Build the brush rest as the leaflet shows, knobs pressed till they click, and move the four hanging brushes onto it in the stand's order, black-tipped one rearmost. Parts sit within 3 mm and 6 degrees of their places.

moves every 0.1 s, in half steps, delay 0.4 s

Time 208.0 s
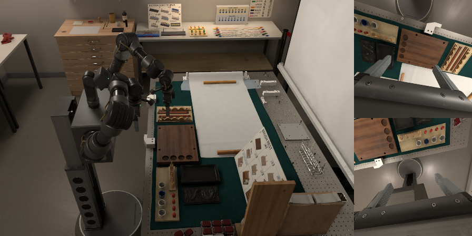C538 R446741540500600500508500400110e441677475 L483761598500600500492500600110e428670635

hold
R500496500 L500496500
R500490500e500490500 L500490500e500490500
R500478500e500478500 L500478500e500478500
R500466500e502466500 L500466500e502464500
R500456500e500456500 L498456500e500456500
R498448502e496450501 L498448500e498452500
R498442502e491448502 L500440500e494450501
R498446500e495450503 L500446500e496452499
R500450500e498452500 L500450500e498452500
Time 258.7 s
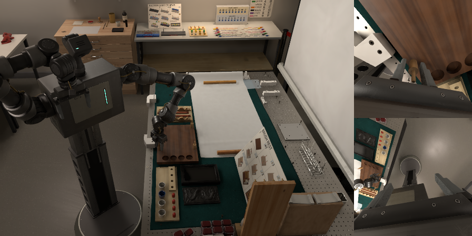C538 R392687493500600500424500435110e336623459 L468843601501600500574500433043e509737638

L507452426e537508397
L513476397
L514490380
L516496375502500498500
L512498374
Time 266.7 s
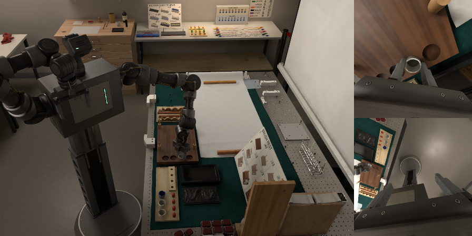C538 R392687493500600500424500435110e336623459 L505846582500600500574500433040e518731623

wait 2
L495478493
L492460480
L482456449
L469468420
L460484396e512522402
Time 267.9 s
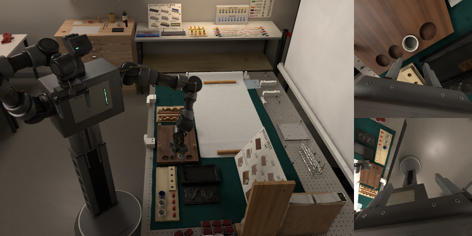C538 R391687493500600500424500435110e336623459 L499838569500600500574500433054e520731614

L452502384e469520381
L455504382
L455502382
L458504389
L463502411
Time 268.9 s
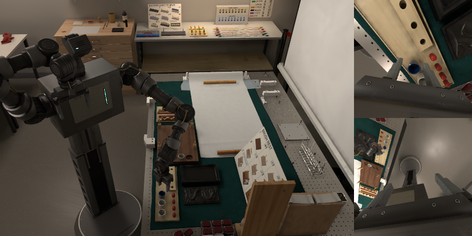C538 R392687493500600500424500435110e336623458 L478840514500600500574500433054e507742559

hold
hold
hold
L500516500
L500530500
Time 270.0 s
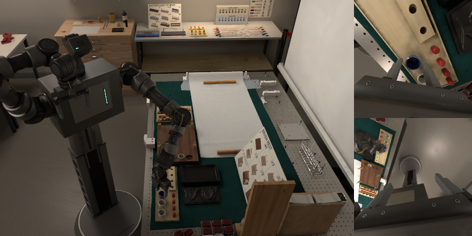C538 R392687493500600500424500435110e336623458 L476844509500600500574500433054e503745555

hold
L502500500500500500460
L500500500500500500460
L500500500500500500460
L500500500500500500460
L500500500500500500490
L500500500500500500490
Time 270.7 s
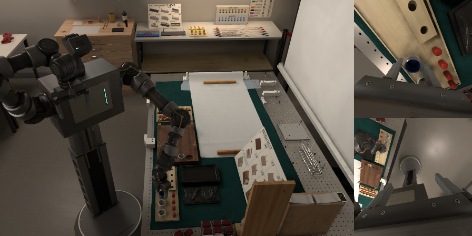C538 R392687493500600500424500435110e336623458 L477847509500600500574500433054e502746555

L500500500500500500490
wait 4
L501474504
L506450511e527468510
L518440532e541458529
L531450557
L544468583
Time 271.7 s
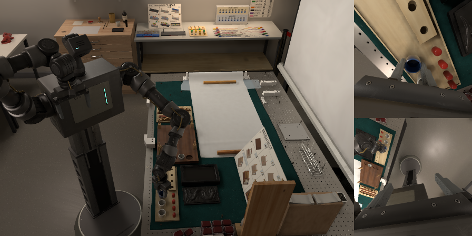C538 R392687493500600500424500435110e336623458 L477847509500600500574500433040e502746555

L554486597
L558500606
L560502606
L560502606
L559502608e526472612
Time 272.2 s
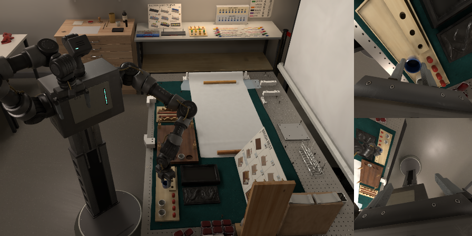C538 R391687493500600500424500435110e336623458 L483836521500600500574500433040e511739564

L558504606
L560502606
L557502608
L558502606
L558502606
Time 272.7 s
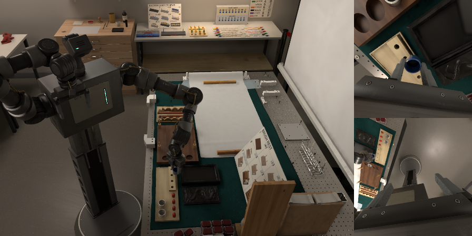C538 R392687493500600500424500435110e336623458 L498836547500600500574500433040e519734591

L555502599
L547502581
L535502560
L518500532
hold
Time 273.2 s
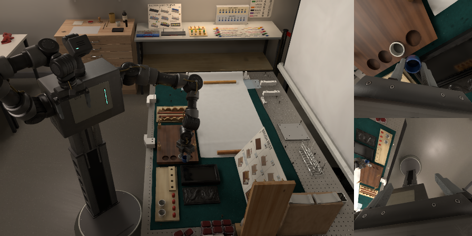C538 R392687493500600500424500435110e336623458 L512837573500600500574500433040e520728617

hold
hold
hold
hold
hold
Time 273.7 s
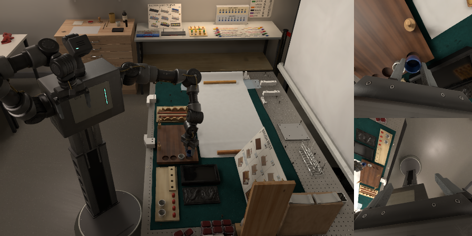C538 R392687493500600500424500435110e336623459 L518837583500600500574500433040e518724627

L500516500e502504488
L500532498
L500536498
L500528498
L500522502
L500518502
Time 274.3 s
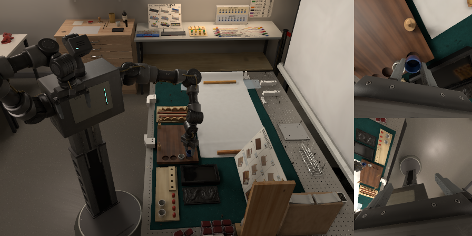C538 R392687493500600500424500435110e336623459 L518838583500600500574500433040e518724627

L498512500
hold
hold
hold
L500500500500500500514
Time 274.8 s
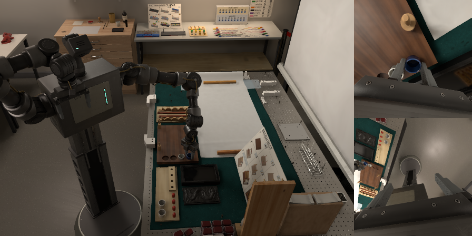C538 R392687493500600500424500435110e336623458 L518845583500600500574500433040e518728623

hold
hold
hold
hold
hold
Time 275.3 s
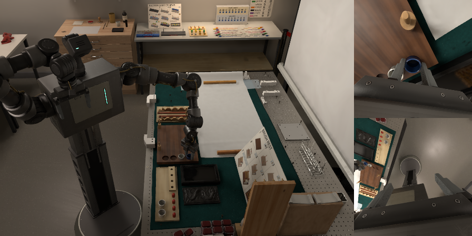C538 R392687493500600500424500435110e336623458 L518846583500600500574500433044e518729623

L497480495
L491460484
L481454455
L468466426
L457482403
L452494394e509526408
L451502390e505528397
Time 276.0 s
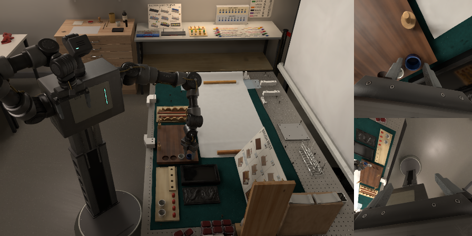C538 R392687493500600500424500435110e336623458 L517842582500600500574500433054e519727624

L451502392e499526394
L449502389e494526392
L449502391e486526391
L449502391e479524392
L451502392e473522392
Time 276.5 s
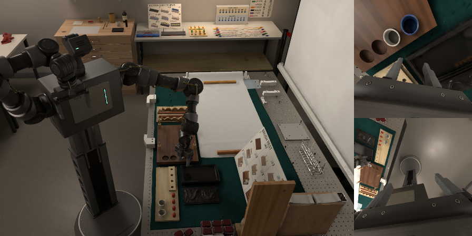C538 R392687493500600500424500435110e336623459 L507838560500600500574500433054e521731607

L449504389e467520391
L449504389e461518392
L449502389e455514393
L451500392
L452500394
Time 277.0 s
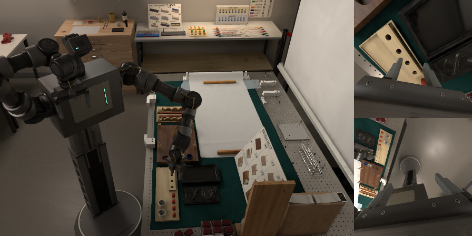C538 R392687493500600500424500435110e336623458 L495839534500600500574500433054e517737581

L454502399
L460502416
L470502439
L484500468
L495500487
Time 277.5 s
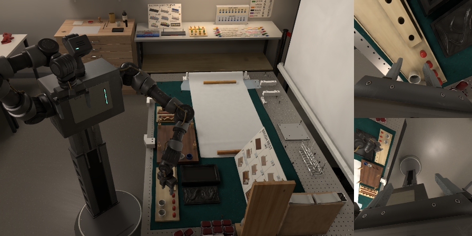C538 R392687493500600500424500435110e336623459 L483839507500600500574500433054e506740555

hold
hold
hold
hold
hold
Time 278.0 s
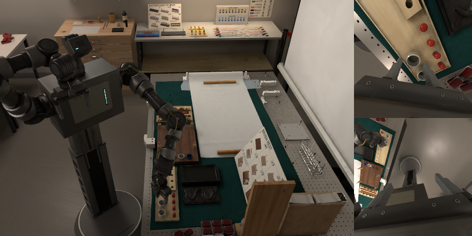C538 R391687493500600500424500435110e336623459 L477840494500600500574500433054e497741543

L500516500
L500530500
L500538502
L500532500
L500520500
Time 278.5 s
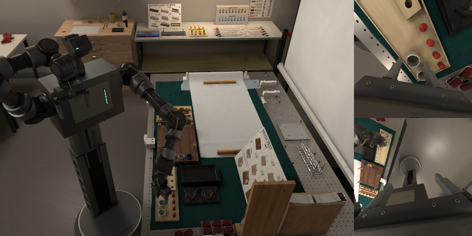C538 R392687493500600500424500435110e336623459 L477840494500600500574500433054e497741543

hold
hold
hold
L502500500500500500460
L502500500500500500460
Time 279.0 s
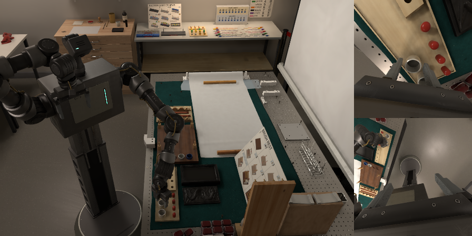C538 R392687493500600500424500435110e336623459 L477847494500600500574500433054e494745543

L500500500500500500460
L500500500500500500460
L500500500500500500490
L500500500500500500490
L500500500500500500490
hold
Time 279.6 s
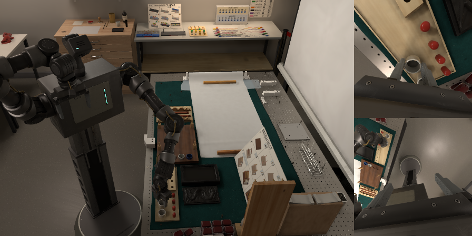C538 R392687493500600500424500435110e336623459 L477847494500600500574500433041e494745543

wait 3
L499476504
L500454510
L506442530e545464528
L509450555
L513466584
L516484601
L517496614
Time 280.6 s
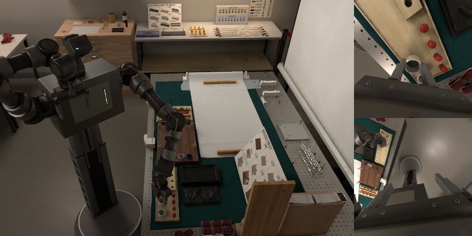C538 R392687493500600500424500435110e336623459 L477842495500600500574500433040e496743544

L517502614
L517502614
L518502612
L518502612e532488601
L518504612e528486604
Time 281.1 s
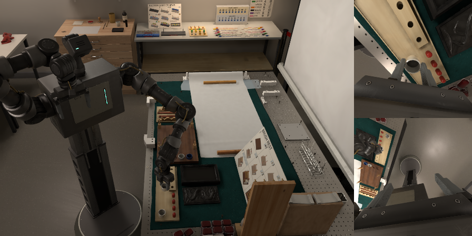C538 R392687493500600500424500435110e336623459 L481836517500600500574500433040e509739560

L520502612e521484606
L518504612e516484610
L519504614
L517502614
L518500610
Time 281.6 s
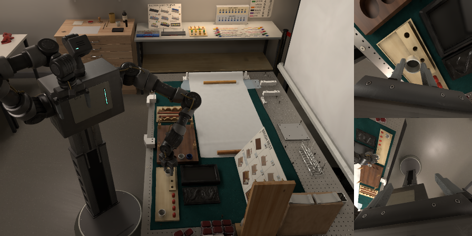C538 R392687493500600500424500435110e336623458 L486836544500600500574500433040e517738585

L517502604
L513502586
L509502563
L505500534
hold
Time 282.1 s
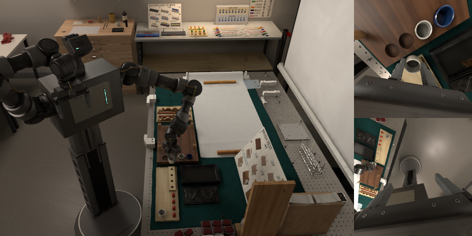C538 R392687493500600500424500435110e336623458 L490837571500600500574500433040e519733611

hold
hold
hold
hold
hold
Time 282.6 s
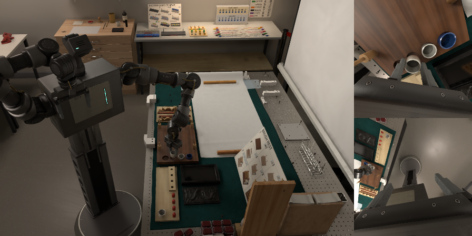C538 R392687493500600500424500435110e336623458 L492837582500600500574500433040e517730625

L502516500
L502532498
L500536500
L500528500
L500522502
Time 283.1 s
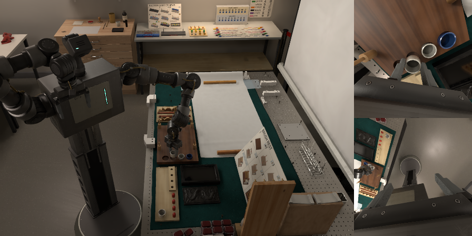C538 R392687493500600500424500435110e336623459 L492837582500600500574500433040e517730625

L500520500
L500512500
hold
hold
hold
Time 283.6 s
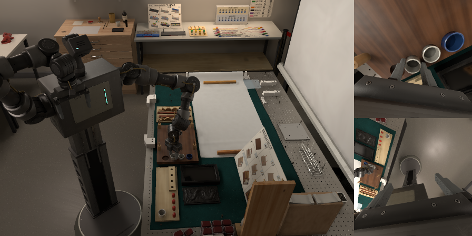C538 R392687493500600500424500435110e336623459 L492845582500600500574500433040e516734623

L500500500500500500514
hold
hold
hold
hold
hold
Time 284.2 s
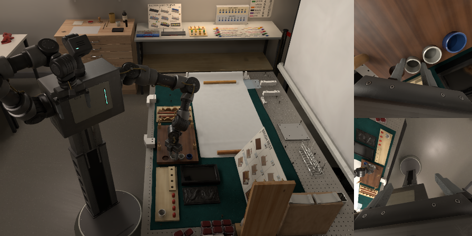C538 R392687493500600500424500435110e336623459 L492846582500600500574500433047e516735623

L499480494
L497462483e510480492
L495456456e515484466
L488466428
L486480401
L484492389
L485502387
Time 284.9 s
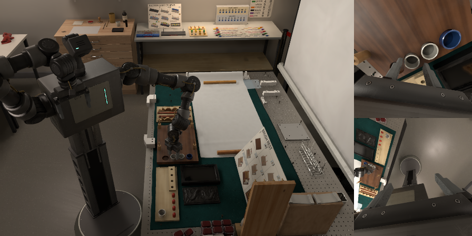C538 R392687493500600500424500435110e336623458 L492841580500600500574500433054e517733623

L485502385
L485502387
L483502384e484512389
L483502386
L483502384
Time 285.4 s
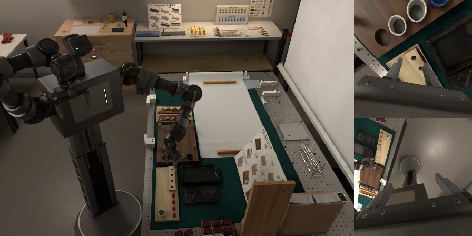C538 R392687493500600500424500435110e336623458 L489838555500600500574500433054e519736602

L485502385
L485502387
L485500387
L485500387
L485502387
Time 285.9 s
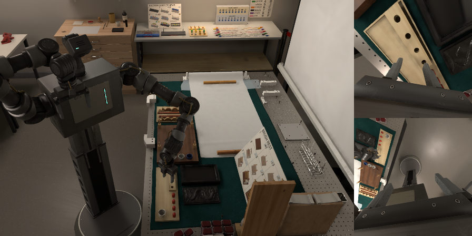C538 R392687493500600500424500435110e336623459 L485839528500600500574500433054e514740575

L483502386
L485502387
L485500393
L489500414
L490500439
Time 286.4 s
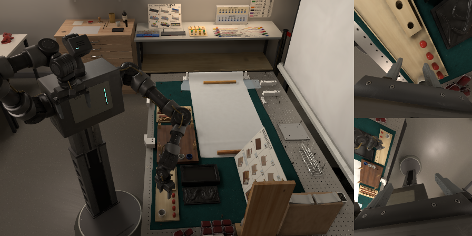C538 R392687493500600500424500435110e336623459 L481840500500600501574501433054e503741552

L497500467
hold
L502500500498500500500
hold
hold
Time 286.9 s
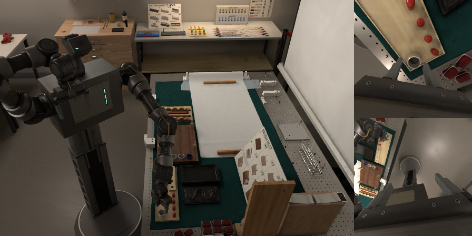C538 R391687493500600500424500435110e336623458 L478840479500600501574501433054e486741532

hold
hold
L500516500
L500532500
L500540500
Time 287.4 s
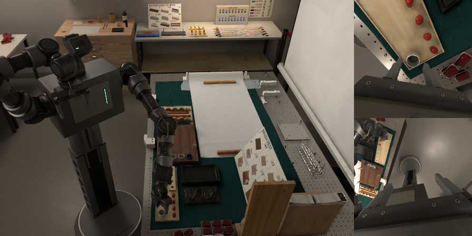C538 R392687493500600500424500435110e336623458 L478840478500600500574500433054e484740531

L500532500
L500518500
L498508500
hold
hold
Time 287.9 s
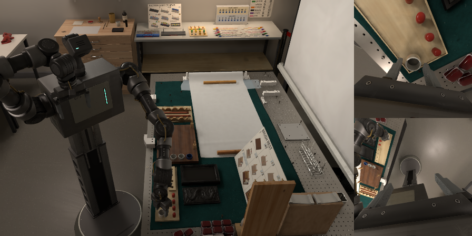C538 R392687493500600500424500435110e336623458 L478845478500600500574500433054e481743530

hold
L502500500500500500460
L500500500500500500460
L500500500500500500460
L500498500500500500490
L500498500500500500490
